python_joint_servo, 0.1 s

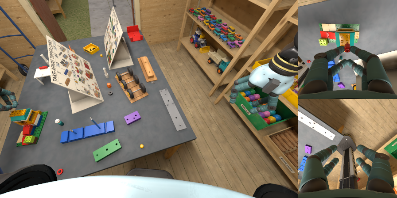R joints 108 78 -93 124 -74 100 -10, 363 -290 1127, -7 4 -100, -54 -84 0, 46, tips 19 -31 131, 19 31 131, -19 31 131, -19 -31 131. L joints 55 83 -65 53 -82 82 -20, 371 663 974, 1 -10 -100, 98 21 -1, 10, tips 19 13 131, 19 -13 131, -19 -6 128, -19 5 128. Torso joints 779. Base. Head 4 56. Camera 124 6 1467, 56 4 -83, 7 -100 0
right.servo_j([1.885, 1.364, -1.631, 2.164, -1.298, 1.751, -0.171])
right.gripper.move(0.046)
right.move_thumb(0.019, -0.031, 0.131)
right.move_index(0.019, 0.031, 0.131)
right.move_middle(-0.019, 0.031, 0.131)
right.move_ring(-0.019, -0.031, 0.131)
left.servo_j([0.966, 1.455, -1.132, 0.931, -1.435, 1.440, -0.344])
left.gripper.move(0.010)
left.move_thumb(0.019, 0.013, 0.131)
left.move_index(0.019, -0.013, 0.131)
left.move_middle(-0.019, -0.006, 0.128)
left.move_ring(-0.019, 0.005, 0.128)
torso.move(0.779)
base.move(0.000, 0.000, 0.000)
head.move(0.072, 0.978)

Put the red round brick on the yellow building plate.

right.move_ring(-0.019, -0.031, 0.130)
left.servo_j([0.958, 1.449, -1.135, 0.919, -1.429, 1.430, -0.353])
left.gripper.move(0.000)
left.move_thumb(0.019, -0.001, 0.125)
left.move_index(0.019, 0.010, 0.119)
left.move_middle(-0.019, 0.008, 0.121)
left.move_ring(-0.019, -0.009, 0.120)
